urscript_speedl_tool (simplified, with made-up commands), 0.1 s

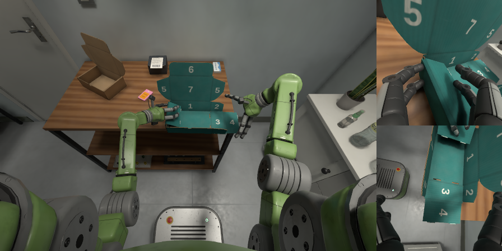R 205 572 433, -51 85 13, -12 -22 97, 126, tips 19 -101 127, 18 103 129, -18 103 129, -18 -103 128. L -88 616 513, 60 47 65, 80 -34 -49, 62, tips 19 39 147, 18 -39 147, -18 -39 146, -18 38 147. Base. Head 0 56. Camera 1481, 0 83 56, 100 0 0

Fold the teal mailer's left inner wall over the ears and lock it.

right: speedl(in_tool([-0.085, 0.079, 0.051, 0.16, 1.08, 0.68]), a=5)
right: rq_move(0)
right: set_thumb([0.000, 0.000, 0.000])
right: set_index([0.000, 0.000, 0.000])
right: set_middle([0.000, 0.000, 0.000])
right: set_ring([0.000, 0.000, 0.000])
left: speedl(in_tool([0.000, 0.000, 0.000, 0.00, 0.00, 0.00]), a=5)
left: rq_move(138)
left: set_thumb([0.000, 0.000, 0.000])
left: set_index([0.000, 0.000, 0.000])
left: set_middle([0.000, 0.000, 0.000])
left: set_ring([0.000, 0.000, 0.000])
set_base([0.000, 0.000, 0.00])
set_head([0.00, 0.00])
